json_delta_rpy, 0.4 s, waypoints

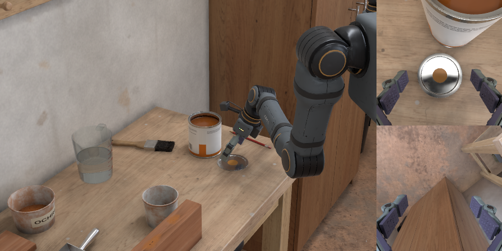R 641 -217 260, 0 0 -100, 0 100 0, 106. L 503 299 43, 27 32 -91, 76 -64 0, 106. Camera -1115 767 1062, 86 -18 -48, -21 -98 -2

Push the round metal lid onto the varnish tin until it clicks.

{"right": {"position": {"x": 0.2, "y": 0.0, "z": -0.1}, "rotation": {"roll": 0.0, "pitch": -0.1, "yaw": 0.0}}, "left": {"position": {"x": 0.8, "y": 0.5, "z": -41.6}, "rotation": {"roll": -0.3, "pitch": -0.3, "yaw": 0.0}}}
